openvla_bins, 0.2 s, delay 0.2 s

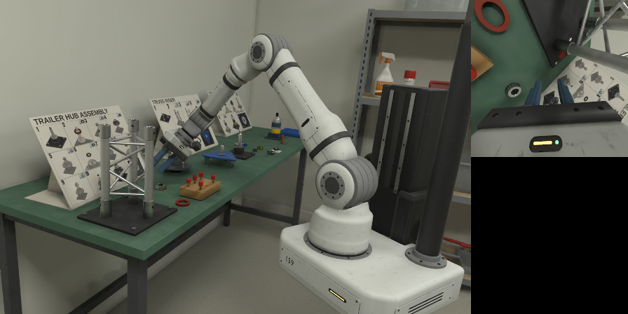R -266 34 1305, -67 74 -4, -49 -48 -73, 32. Base. Camera 490, 7 -96 -26

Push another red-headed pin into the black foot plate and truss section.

141 124 128 155 121 137 74 128 128 128
